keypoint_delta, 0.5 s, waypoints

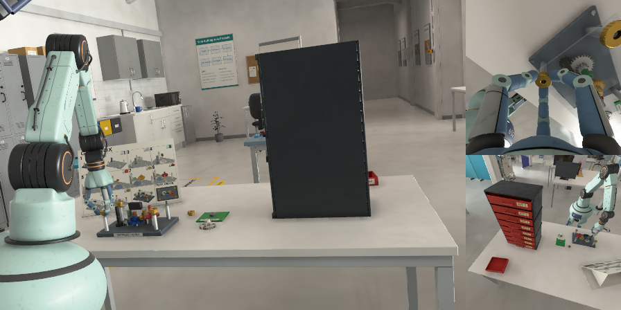R -501 384 1462, 0 100 -1, 99 0 12, 20, tips 0 -18 145, 15 9 145, -16 10 145. Base. Camera 472, -2 16 99, 99 12 0

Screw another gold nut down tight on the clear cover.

R499499500517500516483500485t500519489i475485483m525484483 B500500500
